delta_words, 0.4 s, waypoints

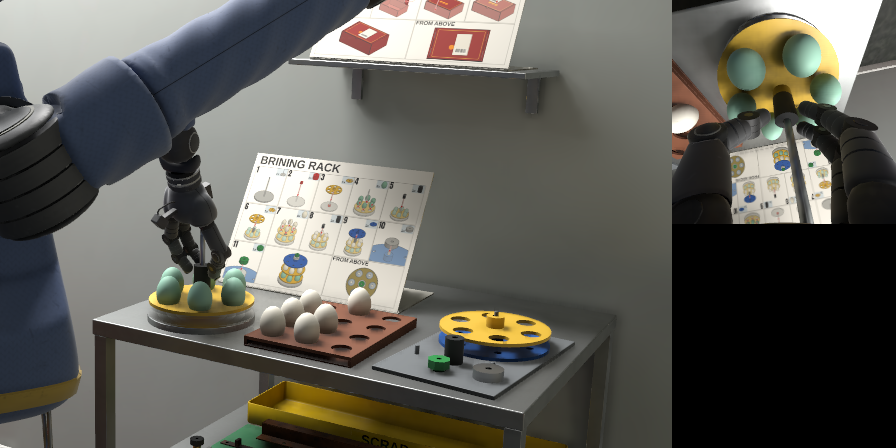R -229 451 1822, 14 91 39, -76 -15 63, 35, tips 0 -29 176, 15 28 178, -15 29 178. Base. Camera 1358, 1 20 98, 100 -4 0

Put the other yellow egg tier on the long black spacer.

R left 9 up 81 near 37 open 1t500500500i500501500m500501500 B500500500
